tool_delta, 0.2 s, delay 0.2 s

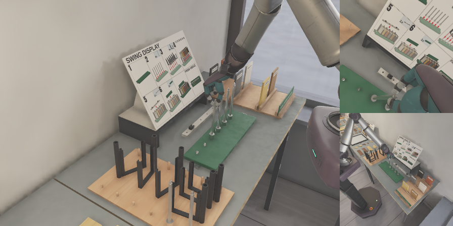R 180 600 1043, 15 98 -11, -83 18 53, 0, tips 17 36 124, 17 56 125, 6 45 62, -10 43 56, -22 42 51. Base. Camera 773, 1 53 85, 100 -1 0

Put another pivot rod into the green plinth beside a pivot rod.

R499499501513521589501t502516494i502486494m500500500r500500500l501499501 B500500500
